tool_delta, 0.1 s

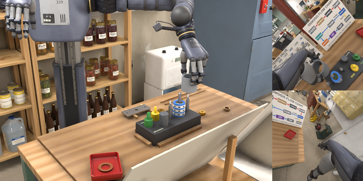R -340 221 990, 0 100 0, 4 0 -100, 96, tips 15 -12 123, 21 106 124, 4 106 125, -13 107 122, -28 104 102. L 185 391 1004, 0 100 -1, -39 1 92, 47, tips 15 -14 124, 24 -76 125, 6 -77 125, -10 -42 56, -22 -42 51. Base. Camera 1445, 0 40 92, 100 0 0

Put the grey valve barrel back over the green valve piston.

R500500500500500500500t500500500 L515526496499500500485t501477496i499511498m500511497r500500500l500500500 B500500500
